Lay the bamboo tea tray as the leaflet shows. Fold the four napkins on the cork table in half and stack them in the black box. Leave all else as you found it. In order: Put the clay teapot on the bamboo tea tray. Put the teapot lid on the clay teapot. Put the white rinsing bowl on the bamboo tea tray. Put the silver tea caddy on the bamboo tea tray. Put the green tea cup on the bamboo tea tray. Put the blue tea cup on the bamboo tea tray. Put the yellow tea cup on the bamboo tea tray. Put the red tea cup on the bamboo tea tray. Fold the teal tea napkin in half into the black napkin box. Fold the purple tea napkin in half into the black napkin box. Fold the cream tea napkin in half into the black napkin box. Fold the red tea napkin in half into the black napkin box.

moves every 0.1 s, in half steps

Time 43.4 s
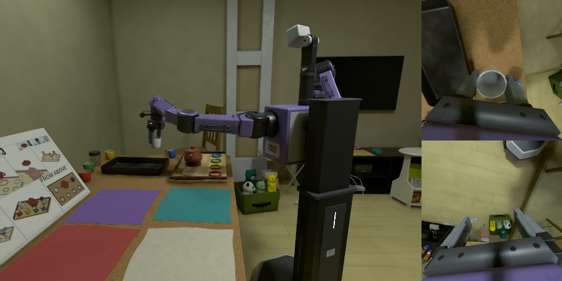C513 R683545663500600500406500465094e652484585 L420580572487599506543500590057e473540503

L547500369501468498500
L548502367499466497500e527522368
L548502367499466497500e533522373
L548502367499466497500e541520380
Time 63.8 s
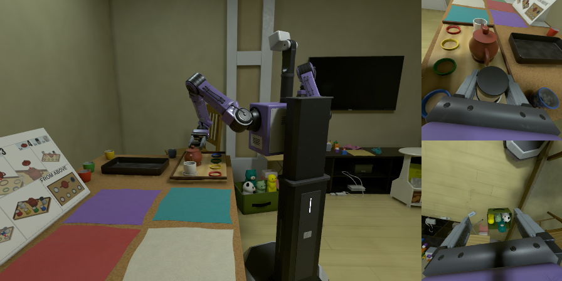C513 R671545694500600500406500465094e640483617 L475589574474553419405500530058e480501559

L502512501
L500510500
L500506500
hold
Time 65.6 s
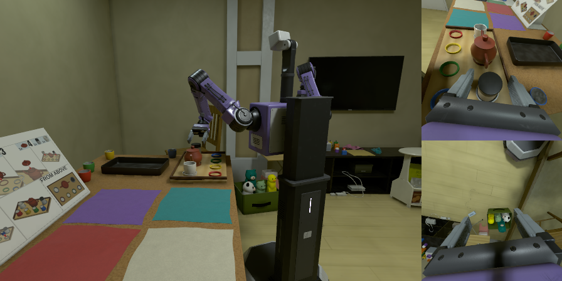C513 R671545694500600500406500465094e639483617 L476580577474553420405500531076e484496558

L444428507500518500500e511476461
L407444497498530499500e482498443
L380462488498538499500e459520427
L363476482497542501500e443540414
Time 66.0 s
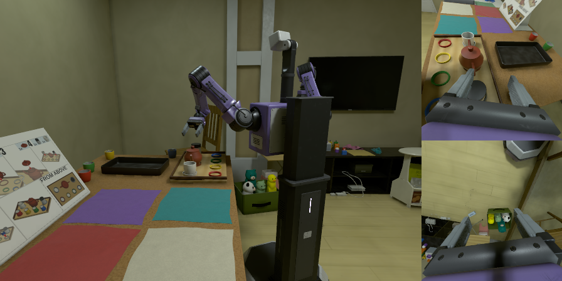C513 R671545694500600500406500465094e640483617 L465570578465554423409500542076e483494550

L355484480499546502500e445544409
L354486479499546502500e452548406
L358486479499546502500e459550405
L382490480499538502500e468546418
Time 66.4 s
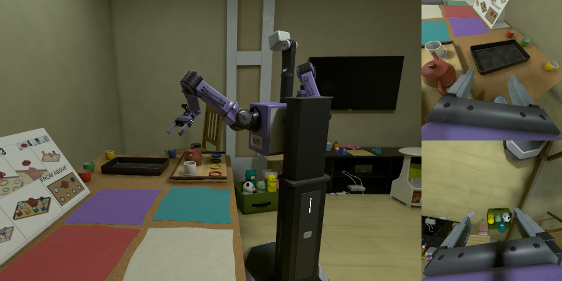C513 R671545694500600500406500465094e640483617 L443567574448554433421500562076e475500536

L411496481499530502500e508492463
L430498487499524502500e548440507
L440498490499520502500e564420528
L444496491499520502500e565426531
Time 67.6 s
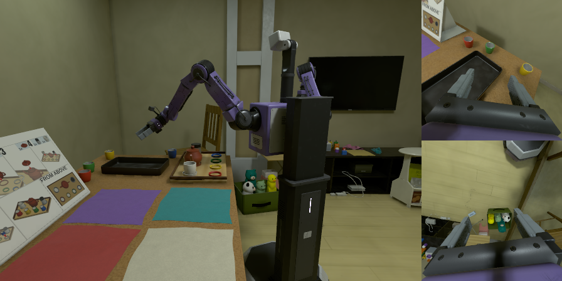C513 R671545694500600500406500465094e640483617 L397569560423553464457500590076e488487537

L384532427500532500500e482516531
L388532425500530500500e474526534
L389534423500530500500e463538528
L389536423500530500500e452548511
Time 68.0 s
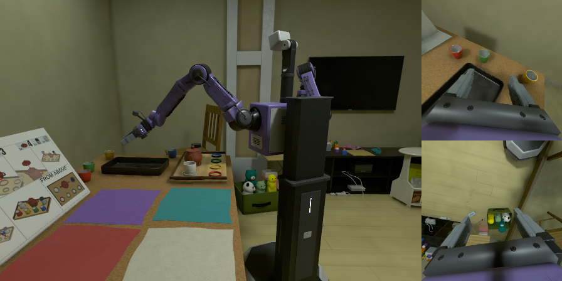C513 R671545694500600500406500465094e640483617 L380574549418553476472500596076e485490542

L389536423501530498500e441558483
L392538422501528498500e437568447
L399536426501526498500e438574423
L408534430500524500500e444578413
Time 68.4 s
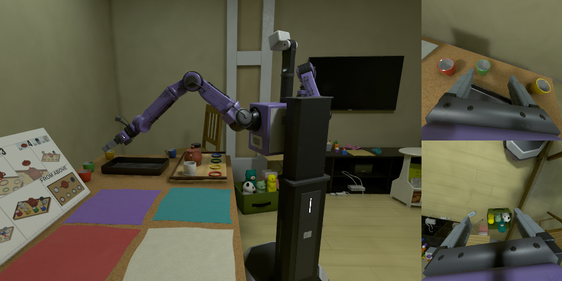C513 R671545694500600500406500465094e640483617 L363579538416553489488500599076e476499538

L425526444500520500500
L443520457499514502500
L465514476502508501500
L481508488
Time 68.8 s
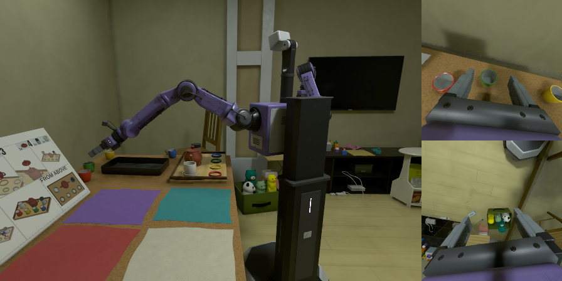C513 R671545694500600500406500465094e640483617 L353583530416553497497501600076e470508529

hold
hold
hold
L494508499
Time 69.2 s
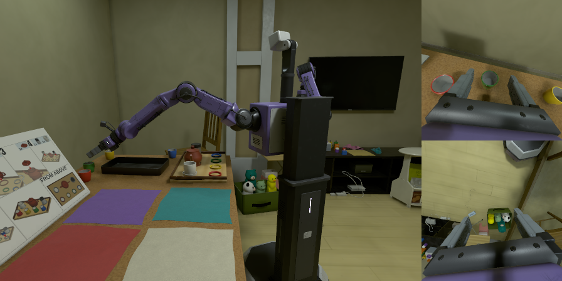C513 R671545694500600500406500465094e640483617 L352583530415553498497500600076e470510528

L487518498
L479532498
L471544499499502502497
L465550498
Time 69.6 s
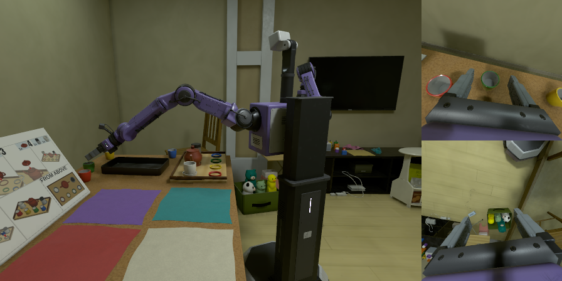C513 R671545694500600500406500465094e640483617 L349586530415553498497500600073e467514528

L462552499
L463546497
L468540497
L472532497
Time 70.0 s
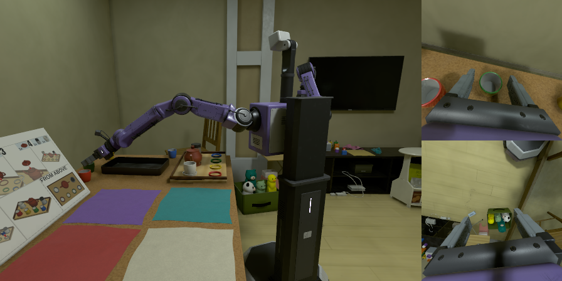C513 R671545694500600500406500465094e640483617 L343594530415553498498500600073e464524530

L476524499
L485516499
L491508500
hold
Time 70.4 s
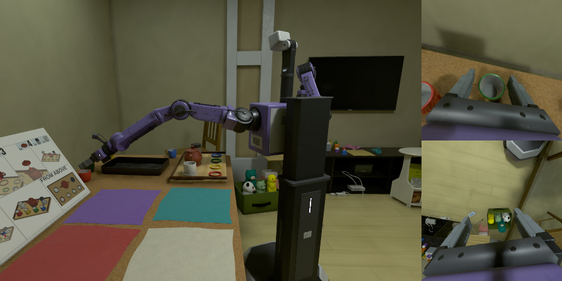C513 R671545694500600500406500465094e640483617 L340597529415553498498500600073e462530532

hold
hold
hold
L500500500500500500495
hold
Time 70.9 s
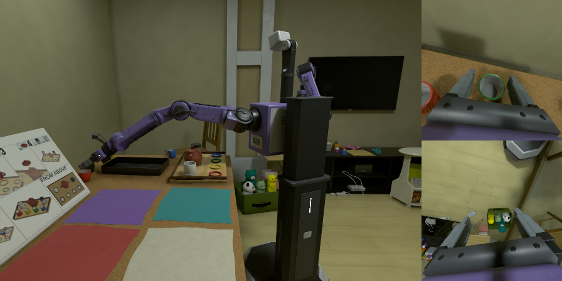C513 R671545694500600500406500465094e640483617 L340597529415553498498500600067e462531532

L500500500500500500495
hold
L500498500500500500495
hold
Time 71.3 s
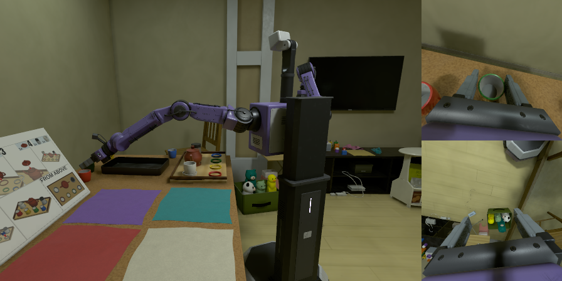C513 R671545694500600500406500465094e640483617 L340597529415553498498500600057e462531532

L500498500500500500495
hold
L501500498500500500495
hold
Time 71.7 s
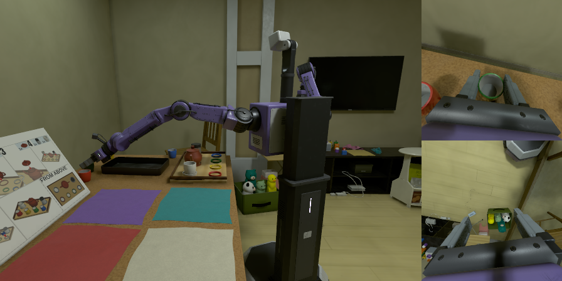C513 R671545694500600500406500465094e640483617 L340597529415553498498500600050e462531532

L501500498500500500495
hold
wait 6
L502498501
L502488501
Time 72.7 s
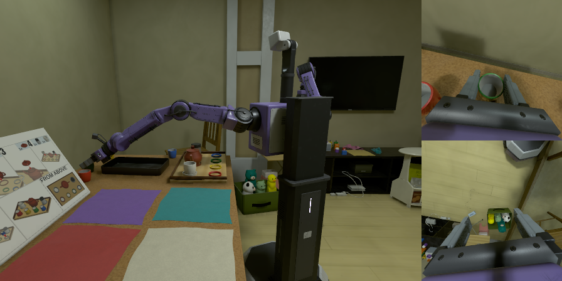C513 R671545694500600500406500465094e640483617 L340597529415553498498500600050e462531532

L504474500
L508454502
L513438500
L517426502500498500500e519434525
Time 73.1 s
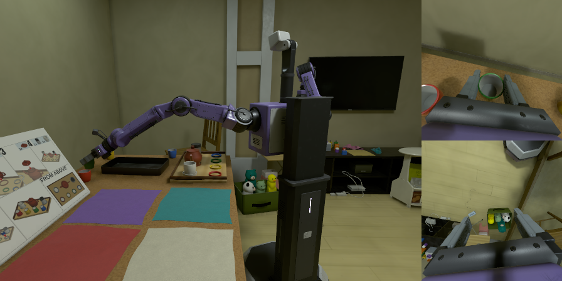C513 R671545694500600500406500465094e639483617 L341591530415553499498500600050e463526532

L524422501501496498500
L538420508501490498500
L557422516500486500500
L583432527500478500500
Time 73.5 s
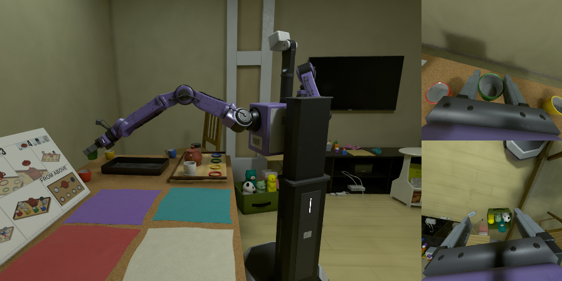C513 R671545694500600500406500465094e640483617 L347579531415553495494500600050e467514537

L603444535500470500500
L618456542500466500500e574400562
L627464547498464499500e579412583
L630470549498462499500e584424590
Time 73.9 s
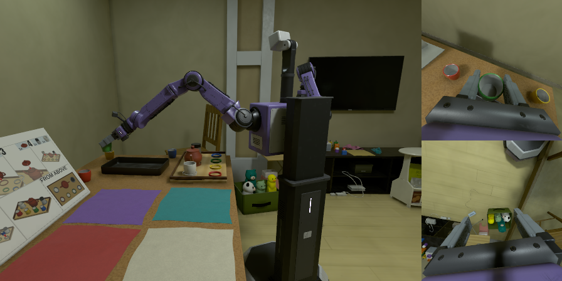C513 R671545694500600500406500465094e639483617 L364572537417553481477499597050e478498543

L632472550498462499500e589436590
L634474551499462497500e589446581
L635474551499462497500e590452566
L635474551499462497500e588458552
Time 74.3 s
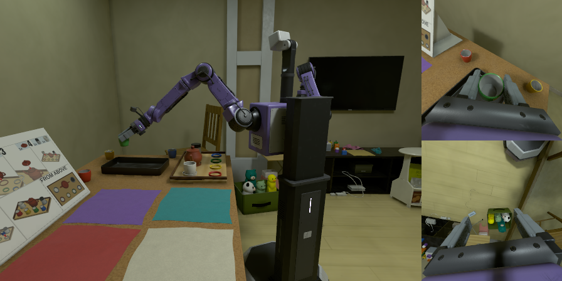C513 R671545694500600500406500465094e639483617 L384567545423553465459499591050e491488556

L635474551498460499500e585464544
L635476549498460499500
L638478546498460499500
L641480541499460497500
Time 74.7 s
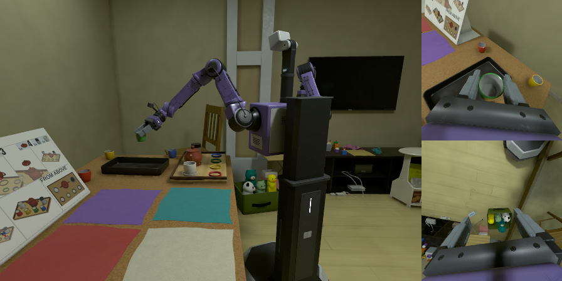C513 R671545694500600500406500465094e639483617 L404563552431553450441499581050e505483563

L644484535499460497500
L646488527501460498500e583486527
L648492522498460499500e582490524
L649496516498458499500
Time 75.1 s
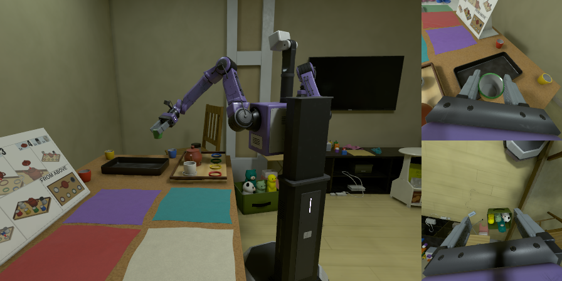C513 R671545694500600500406500465094e639483617 L426561556443553437426499567050e518480567

L651498512498458499500
L651500508498458499500e573496511
L652502506500458500500e570496504
L651504503498458499500
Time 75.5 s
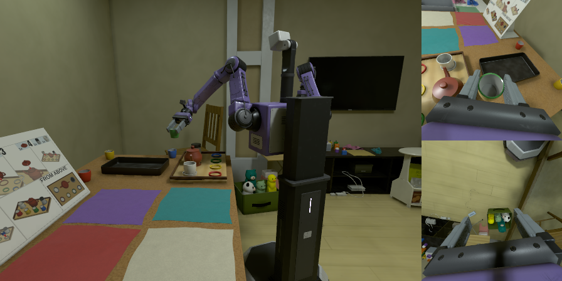C513 R671545694500600500406500465094e639483617 L449561558458553427413499550050e530480569

L652506502499458497500e562498493
L652506502499458497500e545492478
L653504504498458499500e523484460
L651504503498458499500e515482458
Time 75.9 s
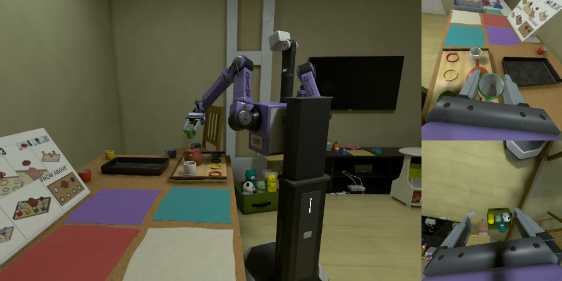C513 R671545694500600500406500465094e639483617 L472562558475553419405500530050e539479567

L649506502498458499500e506482458
L642516499498462499500e496484464
L629528494498466499500e494488477
L606546487498474499500e490496497
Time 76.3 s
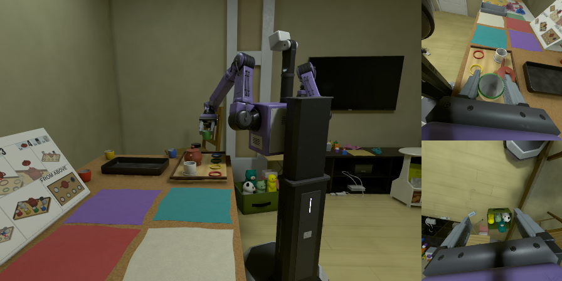C513 R671545694500600500406500465094e640483617 L493565558491553416401500511050e540476561

L580562480500480500500e487504516
L553574475e478510529
L534578473500494500500
L524578472
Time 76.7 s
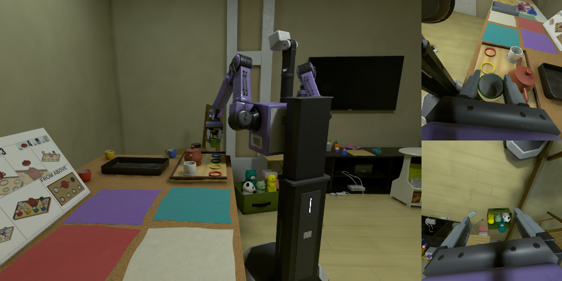C513 R671545694500600500406500465094e639483617 L502576554496553415400500504050e537477564

L519574472
L515564476
L510550480
L506532488
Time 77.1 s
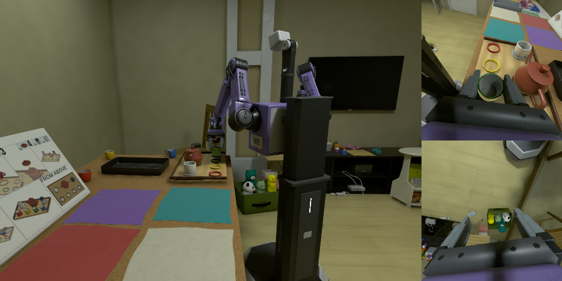C513 R671545694500600500406500465094e639483617 L504585550496553415400500504050e533480571

hold
hold
hold
hold
L498506499
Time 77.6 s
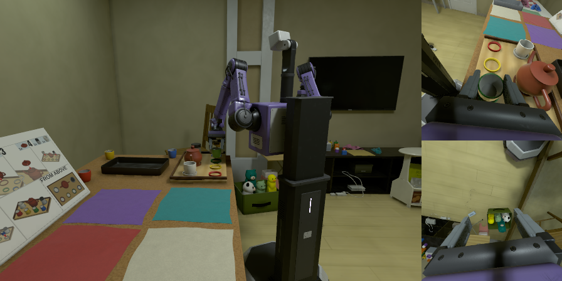C513 R671545694500600500406500465094e639483617 L505587550496553415400500504050e532481572

L498514499
L496520498
L498522499
L498522499
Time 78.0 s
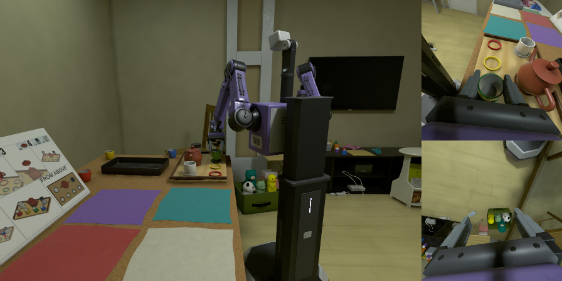C513 R671545694500600500406500465094e639483617 L504589549496553415400500504050e531483575

L500520500
L500518500
L500516500
hold
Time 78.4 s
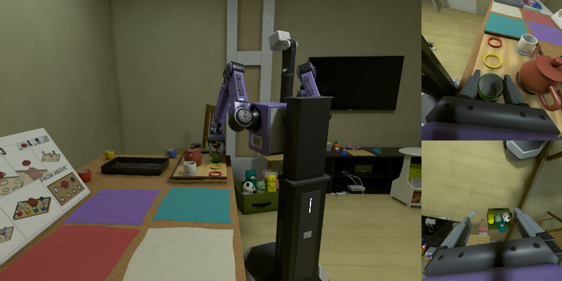C513 R671545694500600500406500465094e639483617 L504592550496553415400500504050e530485577

hold
hold
hold
L501500498500500500520
hold
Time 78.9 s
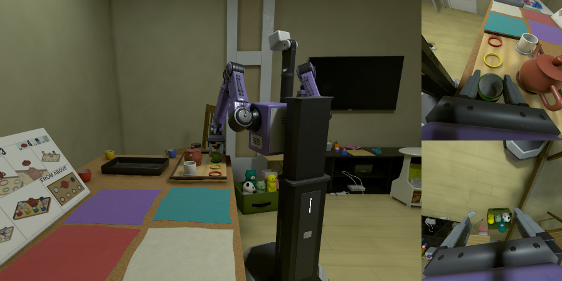C513 R671545694500600500406500465094e639483617 L504593549496553415400500504058e529485578

hold
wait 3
L501488503
L499474506
L499454511
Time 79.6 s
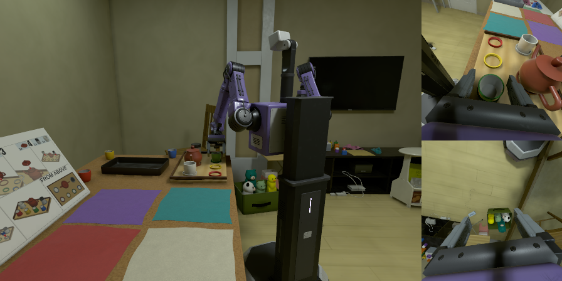C513 R671545694500600500406500465094e639483617 L504592550496553415400500504070e530484577

L500438513
L501426516
L501420516
L496418521e527470435
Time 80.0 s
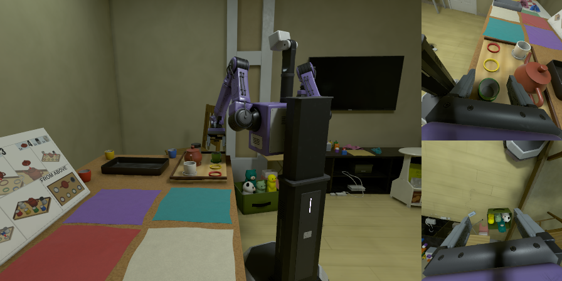C513 R671545694500600500406500465094e639483617 L504582552496553416400500504070e535479568

L489420526500504500503e505472433
L468432544503510499500e487480451
L445448564508518497500
L420468582511526497500
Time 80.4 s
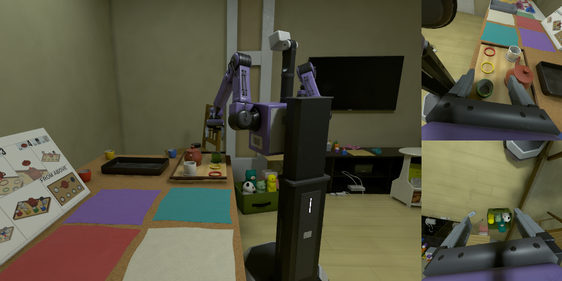C513 R671545694500600500406500465094e640483617 L501571558493555417400500508073e535476560

L402486594513532497500
L394498601513534496500
L390504601515536497500
L385508596515536497500e430518523
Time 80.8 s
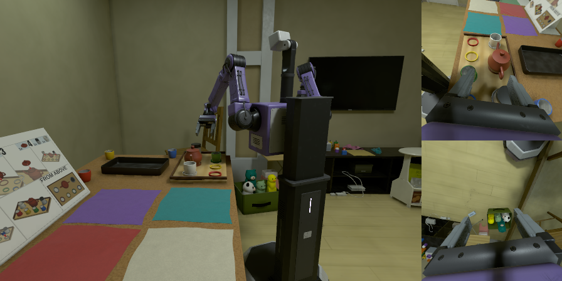C513 R671545694500600500406500465094e640483617 L486569572482561423403502524073e527477563

L383514588517536497500e424520517
L381524578515536497500
L378532568516536495500
L378542554514534494500
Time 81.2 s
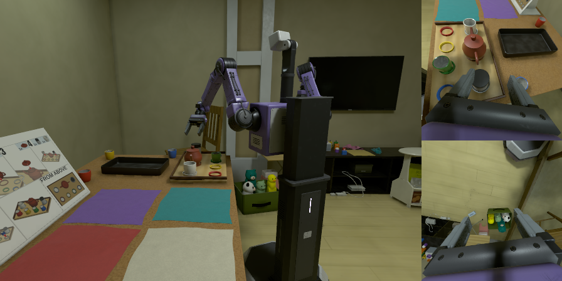C513 R671545694500600500406500465094e640483617 L468571585470567432409501542073e516480566

L377548543514532494500
L385550531513530496500
L396548523511526497500e425532493
L418538516508522497500
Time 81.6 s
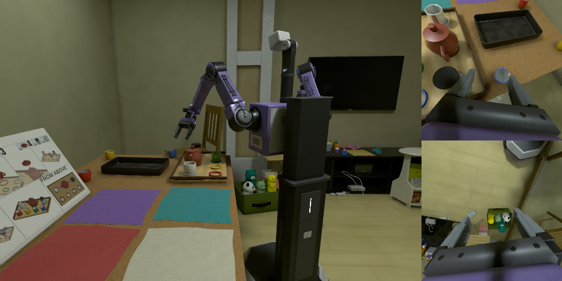C513 R671545694500600500406500465094e640483617 L451578591462572442417501555073e504485566

L440528512506516496500
L464518509
L482510504
L492504503502502501500
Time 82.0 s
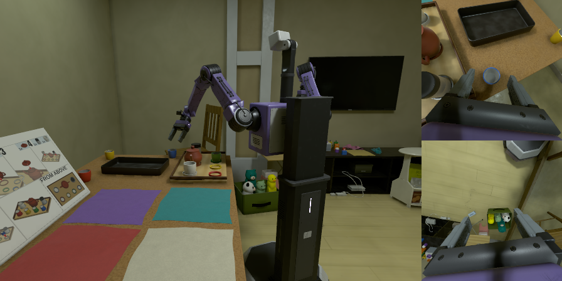C513 R671545694500600500406500465094e640483617 L443582592460574446421501561073e498488565

hold
L500500500
hold
L501502498
L497508496
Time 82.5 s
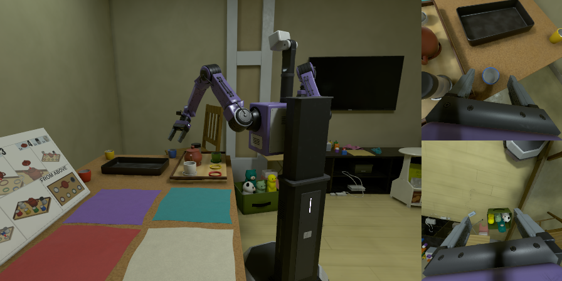C513 R671545694500600500406500465094e639483617 L443582592459574447421500561073e498488565

L495520493
L488536487
L486550484
L482558482
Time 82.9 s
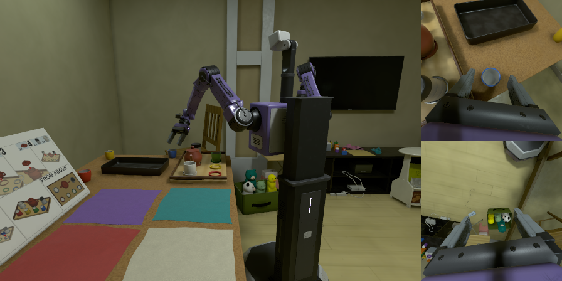C513 R671545694500600500406500465094e639483617 L441588591459574447421500561073e496490567

L481560479
L483554480
L485548481
L488538485
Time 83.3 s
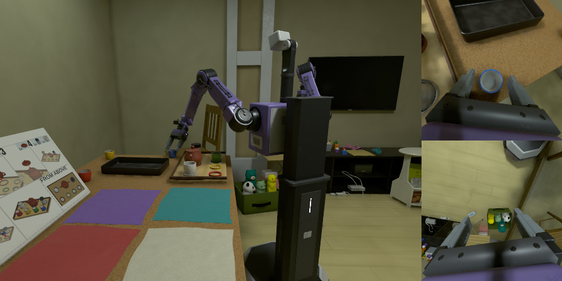C513 R671545694500600500406500465094e639483617 L439596588459574447421500561073e493493569

L491530486
L493518492e488508496
hold
hold
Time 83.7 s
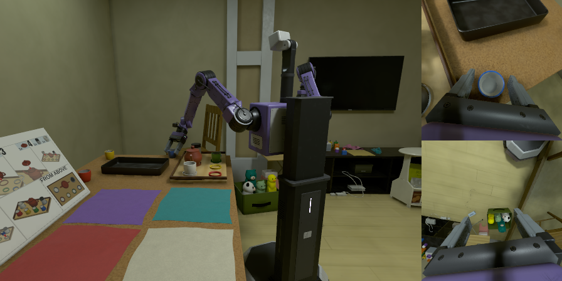C513 R671545694500600500406500465094e639483617 L438599586459574447421500561073e491495569

hold
L500500500
hold
L500500500500500500495
hold
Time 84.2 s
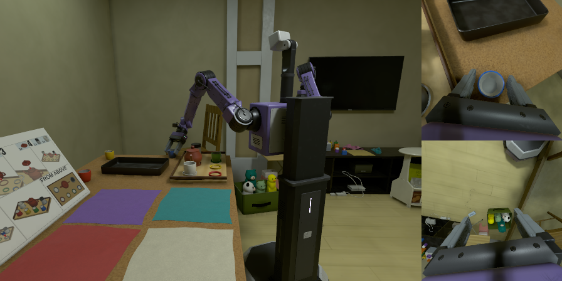C513 R671545694500600500406500465094e640483617 L437599586459574447421500561068e491495569

L500500500500500500495
hold
L500500500500500500495
hold
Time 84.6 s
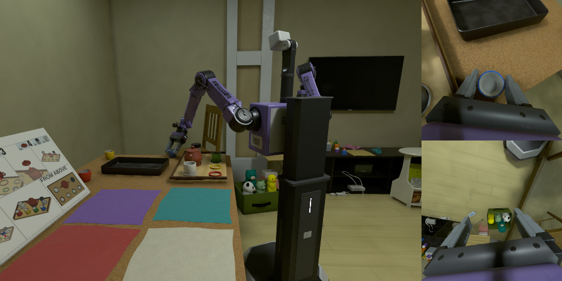C513 R671545694500600500406500465094e640483617 L437599586459574447421500561058e491496569

L500500500500500500495
hold
L500500500500500500495
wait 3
L503488504502500501495
